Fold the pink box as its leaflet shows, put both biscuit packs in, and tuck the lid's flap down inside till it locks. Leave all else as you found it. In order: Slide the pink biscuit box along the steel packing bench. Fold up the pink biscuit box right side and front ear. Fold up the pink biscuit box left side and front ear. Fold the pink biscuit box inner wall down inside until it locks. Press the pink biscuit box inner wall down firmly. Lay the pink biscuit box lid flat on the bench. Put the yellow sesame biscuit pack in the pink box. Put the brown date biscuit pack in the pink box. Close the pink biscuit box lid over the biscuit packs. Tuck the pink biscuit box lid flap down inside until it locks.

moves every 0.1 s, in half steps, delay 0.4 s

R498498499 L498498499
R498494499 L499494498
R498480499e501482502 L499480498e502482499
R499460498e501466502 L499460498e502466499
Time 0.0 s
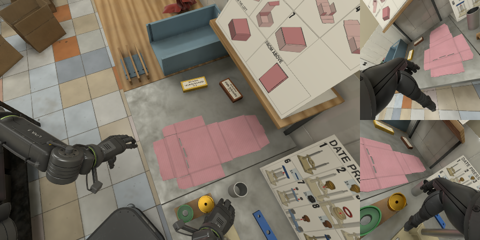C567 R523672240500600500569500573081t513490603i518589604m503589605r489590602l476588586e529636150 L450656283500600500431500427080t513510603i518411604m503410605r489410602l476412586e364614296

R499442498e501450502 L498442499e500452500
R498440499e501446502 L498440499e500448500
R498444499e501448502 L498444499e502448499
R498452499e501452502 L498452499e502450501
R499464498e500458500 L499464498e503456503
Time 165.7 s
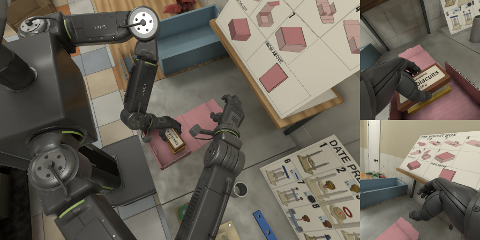C567 R527630313482578560563463568044t513511605i518568606m504567605r490568602l477570592e484609206 L487691311520594472414503450049t513491605i519430606m504430605r490431602l477431592e470608371

hold
hold
hold
hold
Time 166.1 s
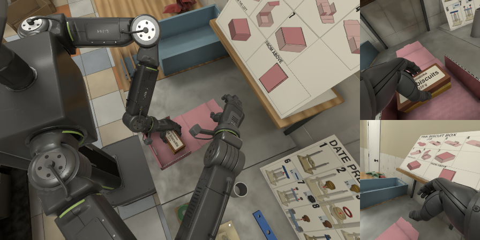C567 R526630313482578560563463568044t513511605i518568606m504567605r490568602l477570592e484609206 L487696311520594472414504450049t513491605i519430606m504430605r490431602l477431592e470612371

L497500503
Lt502462489i499521496l501501500
hold
Lm500511498l500501500
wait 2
Lt500480497i499511499m500506499r500503500
Lt499500500i501500500m501500500r500500501
Lt500501500i500499500m500499500r500499500l500499500
Lt500501500i500498500m500498500r500498500l501498500
Lt500501500i500498500m500498500r500497499l501497500
Lt500502500i500497500m500497500r500497500l500496500
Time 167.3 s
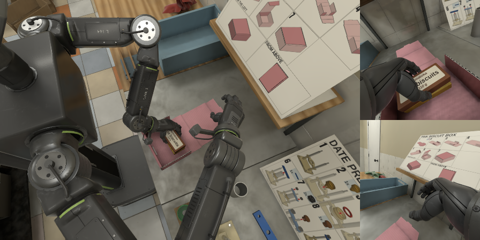C567 R527630313482578560563463568044t513511605i518568606m504567605r490568602l477570592e484609206 L487696311520594472414503450049t514492605i518429605m503430605r490431602l477432592e470612371

Lt499509499i500492500m500492500r500492500l500493499
Lt499511499i499490500m500487500r500488500l499489497
Lt499510500i499491500m500488500r500488500l499490496
Li500494500m500494500l499493497
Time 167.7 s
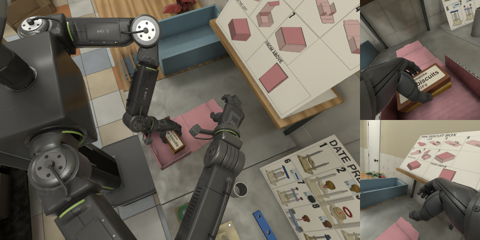C567 R527630313482578560563463568044t513511605i518568606m504567605r490568602l477570592e484609206 L487696311520594472414504450055t514495605i518427605m503428605r489429602l478429592e470613371

Li500499500r500497500
Lt500499500
L499496502t500499500
L499494502
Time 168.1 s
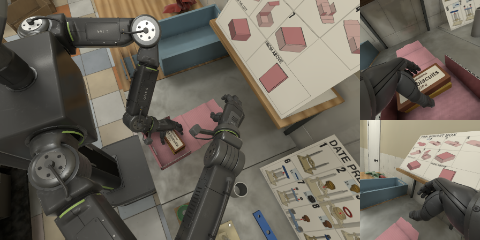C567 R527630313482578560563463568044t513511605i518568606m504567605r490568602l477570592e484609206 L487696311520594472414504450078t513506604i518416605m503415605r489416602l477419589e470613371

L499478502e501480504
L496454501e502456501
L496430501e501434502
L496418501e498426507
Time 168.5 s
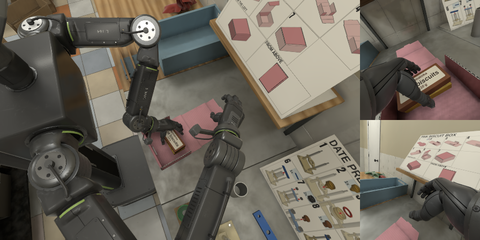C567 R527630313482578560563463568044t513511605i518568606m504567605r490568602l477570592e484609206 L487696311520594472414504450078t513506604i518416606m503415605r489415602l477416588e470613371

L498430501e496440509
L498456501e497460503
Le499484502
hold
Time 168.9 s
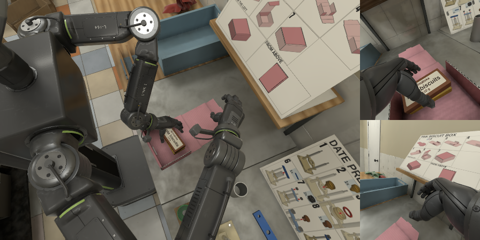C567 R527630313482578560563463568044t513511605i518568606m504567605r490568602l477570592e484609206 L487688312520594472414504450078t513506604i518416606m503415605r489415602l477416588e470607372

hold
hold
hold
B495495499
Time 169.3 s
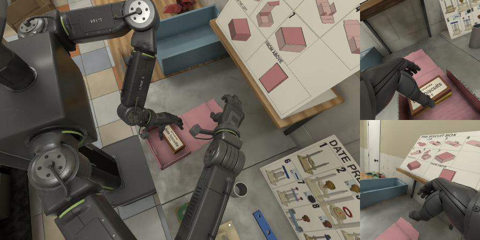C567 R527630313482578560563463568044t513511605i518568606m504567605r490568602l477570592e484609206 L487681312520594472414504450078t513506604i518416606m503415605r489415602l477416588e469599372

B487486498
B477476498
B469467497
B462459496
B457454495
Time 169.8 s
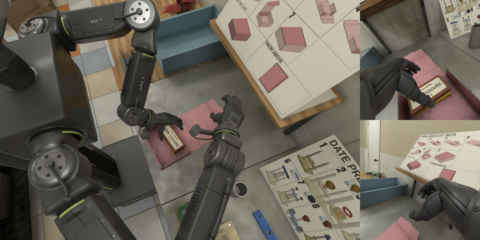C567 R526630313482578560564463568044t513511605i518568606m504567605r490568602l477570592e484609205 L487681311520594472414503450078t513506604i518416606m503415605r489415602l477416588e469599372

B455453495
B455454495
B458456495
B462460495
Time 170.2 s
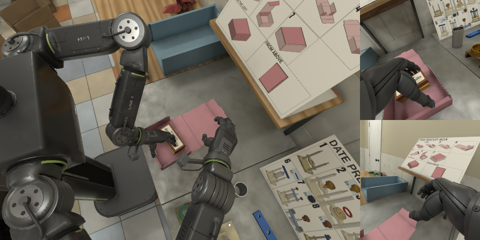C567 R517630289483578560564463567044t513511605i518568606m504567605r490568602l477570592e473609182 L478681287520594472413504451078t513506604i518416606m503415605r489415602l477416588e461599348

B469468496
B478477498
B488487499
hold
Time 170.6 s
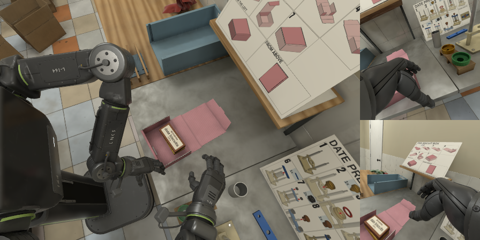C567 R509630266483578561565462566044t513511605i518568606m504567605r490568602l477570592e465609163 L469681265520594472412504452078t513506604i518416606m503415605r489415602l477416588e454599330

hold
hold
hold
hold
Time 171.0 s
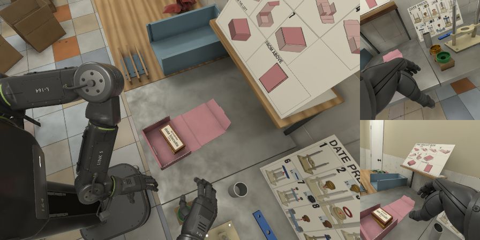C567 R504630255484578561565462566044t513511605i518568606m504567605r490568602l477570592e459609150 L465681254519594472412504452078t513506604i518416606m503415605r489415602l477416588e449599316

hold
hold
hold
hold
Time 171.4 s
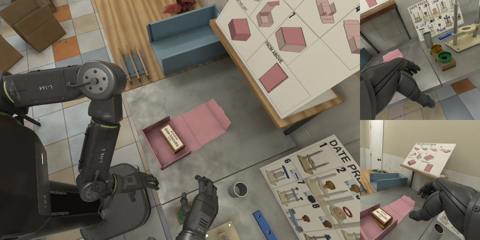C567 R504630255484578561566463566044t513511605i518568606m504567605r490568602l477570592e458609149 L465681255519594471412504452078t513506604i518416606m503415605r489415602l477416588e449599316

L503496495
R496498499 L521490484498502501500e500510508
L549480473496506501500e499526527
L585466469493508504500e496540547
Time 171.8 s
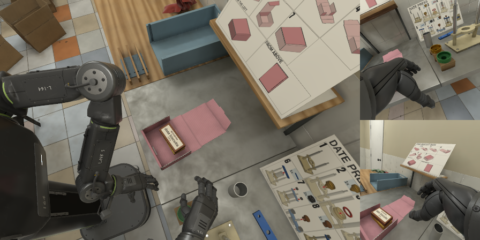C567 R504630255484578561566463566044t513511605i518568606m504567605r490568602l477570592e459609149 L465681255519594471412503452078t513506604i518416606m503415605r489415602l477416588e449599316

L622450478490510503500e492550558
L660436503490510501500e487558568
L690430547491508498500e478570580
L708434609493504496500e469578587
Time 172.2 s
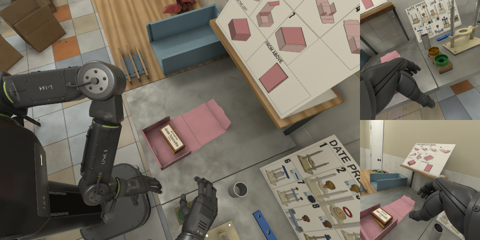C567 R504630255484578561566463566044t513511605i518568606m504567605r490568602l477570592e458609149 L470679251518594470411502454078t513506604i518416606m503415605r489415602l477416588e449600317

L713448680496500493500e459586589
L695474746502496491500e449588590
L662504801510492491500e442584586
L614534830515488494500e439578576
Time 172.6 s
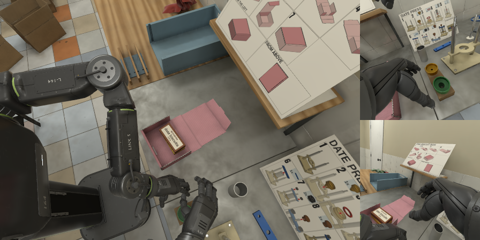C567 R504630255484578561566463566044t513511605i518568606m504567605r490568602l477570592e458609149 L496669252514593465409498459078t513506604i518416606m503415605r489415602l477416588e447609327

L564554831520486497500e439568566
L520564803520486499500e442554556
L492562752519486501500e451542542
L480550685517490502500e464528528
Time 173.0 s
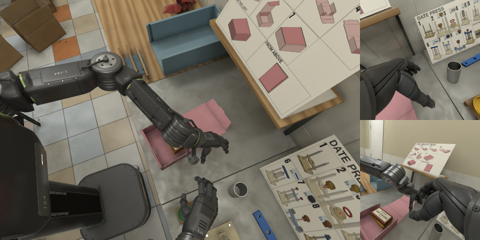C567 R504630255484578561566463566044t513511605i518568606m504567605r490568602l477570592e458609149 L528665291517593466409501458078t513506604i518416606m503415605r489415602l477416588e440623342

L481532610
L487514553506496500500
hold
hold
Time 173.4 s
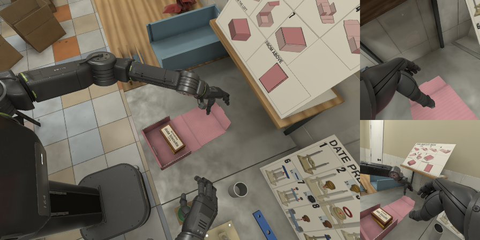C567 R504630255484578561565463566044t513511605i518568606m504567605r490568602l477570592e458609149 L533675339518596477413505452078t513506604i518416606m503415605r489415602l477416588e430632352

hold
hold
R489526530498500499500t500507500i500495500m500495500r500495500l500496500 L497528503
R480556557493500496500 L495554503
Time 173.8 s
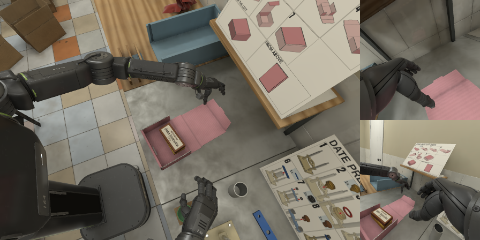C567 R504630255484578561565463566044t513511605i518568606m504567605r490568602l477570592e458609149 L532678349518596481414507450078t513506604i518416606m503415605r489415602l477416588e428634354

R474580581490500494500t500507500i500495500m500495500l500496500 L495570503
R473586588490500494500t500506500i500494500m500495500r500495500l500496500 L497564503
R471586588490498494500t500505500i500494500m500495500r500495500l500496500 L496558501
R469586587490498494500t500505500i500494500m500495500l500496500 L496554501
R469586587490500492500t500505500i500494500m500495500r500496500l500496500 L496552499
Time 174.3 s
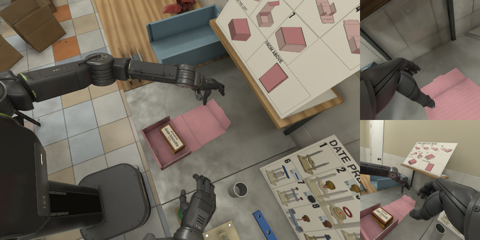C567 R503635260484579559565463567035t513516605i518564606m504563605r490564602l477566592e463610153 L531683350518596481414507450078t513506604i518416606m503415605r489415602l477416588e428637353

R471588588490500492500t500505500i500494500m500495500r500496500l500495500 L496550499
R473588588490502492500t500505500i500493500m500495500r500496500l500495500 L496534501
R473588588490500494500t500506500i500493500m500495500r500496500l500495500 L496518499
R471586588492500494500t500505500m500495500r500496500l500494500
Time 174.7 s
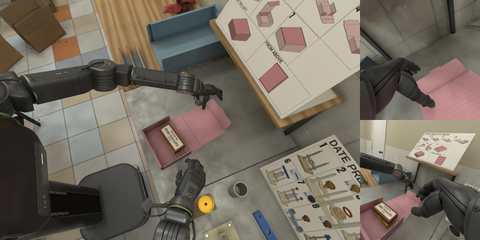C567 R499648273486583555563465569024t513521605i518558606m504558605r490559602l477562592e469614161 L531692350518596481414506450078t513506604i518416606m503415605r489415602l477416588e428640350

R471586586492500494500t500504499i499497499m500499500r500494500l500493500
R474584575492502494500t501513495i499493497m500496498r500495500e503566584
R479582561492502494500t500501500i500500499m500498500
R486578541
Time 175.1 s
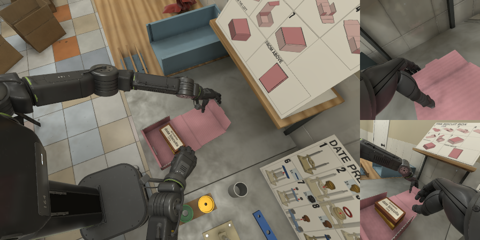C567 R495663288489586549562467571012t513527605i518550606m504553605r490555602l477557592e475627175 L531699350518596481414507450078t513506604i518416606m503415605r489415602l477416588e429642347

R492572523i500502501m500499501 L498498499
R496560507i500501501
R498548501
R498536499
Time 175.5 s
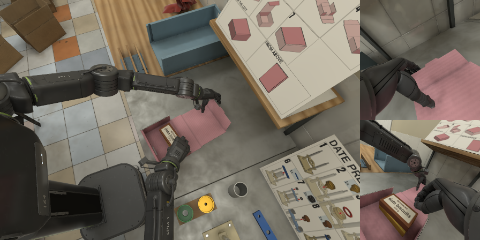C567 R491678301491589545561469573000t513536603i517545604m504548604r490549602l477550592e476638189 L531699350518596481414507450078t513506604i518416606m503415605r489415602l477416588e429642347

R499528498
R498518499
R499512498498500501500t499498500
hold
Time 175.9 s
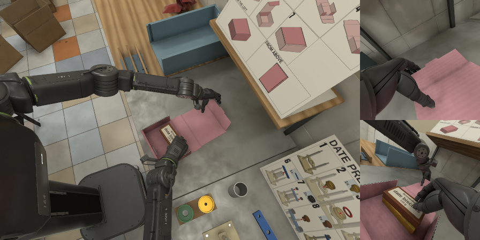C567 R490690304492589544561469573004t513531605i518548605m504548605r490549602l477550592e473646193 L531699350518596481414507450078t513506604i518416606m503415605r489415602l477416588e429642347

Rt498496501r499499500
Rt498495501r499498501
hold
Rt498495501
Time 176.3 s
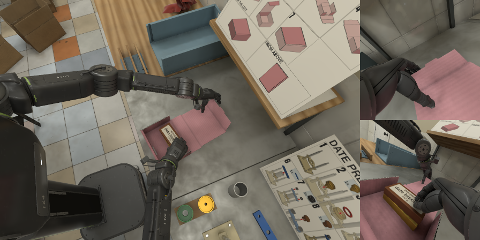C567 R490691304493589545561468573001t514534604i518548605m504548605r490549602l477550592e473647193 L531699350519596481414507450078t513506604i518416606m503415605r489415602l477416588e429642347

Rt498495501
R499512498t497495501 L501498498
hold
Rt497495501
hold
Rt497494502r500500501
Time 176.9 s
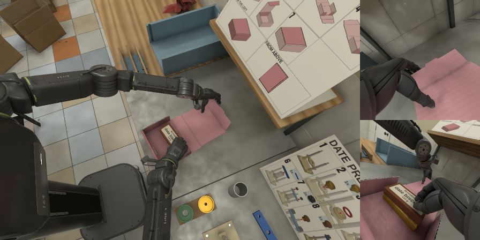C567 R490691304493589544560468573003t513532604i518548605m504547605r489547602l477550592e473646193 L531699350519596481414507450078t513506604i518416606m503415605r489415602l477416588e429642347

hold
Rr500501501
Rt496493501 Lt500494500i500505500m500505500r500504500l500504502
Rr500501500
Rt496492501 Lr500504500l500504502
Lt500495500i500503500m500505500r500504500l500504502
Rt495492502 Lt500495500i500504500m500505500r500504500l500504502
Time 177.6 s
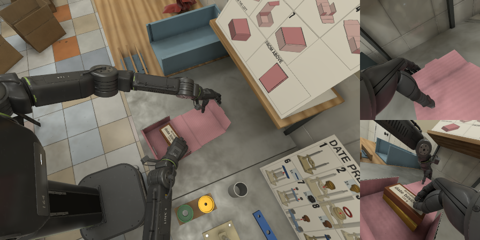C567 R490691304493589544560468573002t514533604i518548605m504547605r490548602l477550592e473646193 L531699350519596481414507450078t513506604i518416606m503415605r489415602l477416588e429642346

Rt495491502 Lt500495500r500504500l500504502
Lt500495500i500504500m500505500r500504500l500504501
Lt500495500i500504500m500505500r500504500l500505501
Rt495490502 Lt500495500i500504500m500505500r500505500l500504500
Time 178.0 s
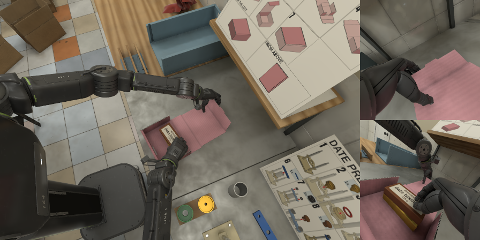C567 R490691304493589544560469573002t514533604i518548605m504547605r490548602l477550592e473646193 L531699350519596481414507450066t513500604i518421606m503420605r489419602l477420590e429642346

Rt494490502 Lt500496500i500504500m500505500r500505500l500502499
Rt494489502 Lt500496500i500504500m500505500r500505500
Lt500496500i500504500m500505500r500505500
Rr499500501 Lt500496500i500504500m500505500r500505500l499502499
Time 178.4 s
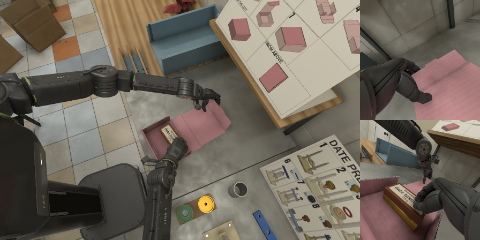C567 R490691304492589544560469573002t514533604i518548605m504547605r490548602l477550592e473646193 L531699350519596481414507450054t513494604i518426606m504427605r489425602l477428592e429642346

Rt494488502 Lt500496500i500505500m500505500r500505500l500505500
Lt500496500i500500499m500505500r500505500l500506500
Lt500496500i500499500m500505500r500505500l500506500
Rt494488501 Lt500496500m500505500r500505500l500505500
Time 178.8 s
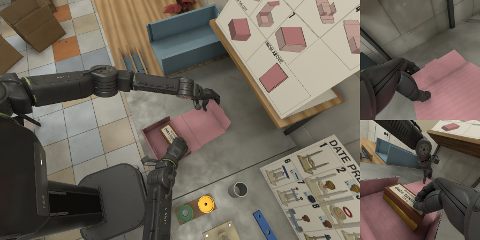C567 R490691304492589544561469573002t513533604i518548605m504547605r490548602l477550592e473646193 L531699350519596481414507450044t513489604i518431606m504432606r490430602l477430592e429642346

Rt494487501r500501501 Lt500496500m500506500r500505500l500505500
Lt500496500m500506500r500506500l500505500
Lt500496500m500500499r500505500l500505500
Rt494488502r500502501 Lt500496500r500506500l500505500
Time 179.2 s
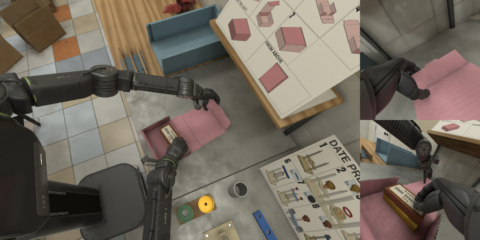C567 R490691304493589544560469573002t513532604i518548605m504547605r489548602l477550592e473646193 L531699350519596481414507450036t513484604i518432605m504438606r490436602l477436592e429642346

Rt498498500i500498499m500499499r500502500 Lt500496500r500506500l500505500
Rt500505499i500496499m500498499r500501500 Lt500496500m500499500r500501500l500505500
Rt501511496i499493497m500497498 Lt500496500l500505500
Rt501513495i499493497m500497498 Lt500496500l500505500
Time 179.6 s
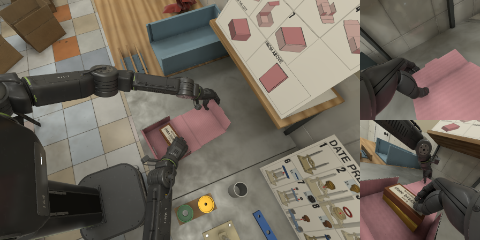C567 R490691304493589544560469573004t513531604i518548605m504547605r489547602l477550592e473646194 L531699350519596481414507450030t513480605i518431606m504443606r490443602l477442592e429642346

Rt500496502i500503501m500502501 Lt500496500l500505500
Lt500496500l500505500
Lt500496500l500505500
Rr500500502 Lt499496500
